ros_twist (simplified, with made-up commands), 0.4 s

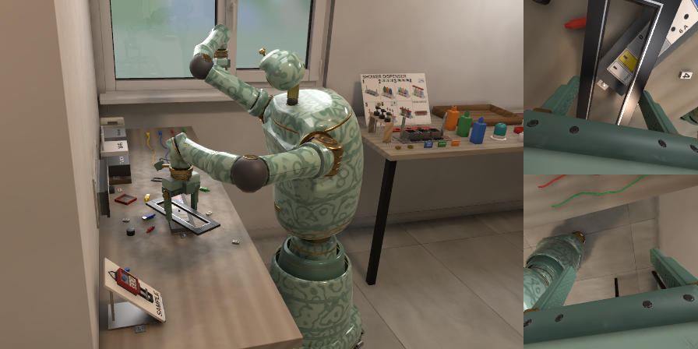R 254 -570 296, 0 0 -100, 0 -100 0, 110. L 525 136 75, 1 0 -100, -87 -49 0, 86. Base. Camera 714 1463 789, -29 -87 -40, -95 29 5

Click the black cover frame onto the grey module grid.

right_twist: {linear: {x: 0.000, y: 0.000, z: 0.000}, angular: {x: 0.00, y: 0.00, z: 0.00}}
right_gripper: {position: 0.110}
left_twist: {linear: {x: -0.009, y: -0.220, z: -0.010}, angular: {x: 0.02, y: -0.01, z: -1.01}}
left_gripper: {position: 0.078}
cmd_vel: {linear: {x: 0.000, y: 0.000}, angular: {z: 0.000}}
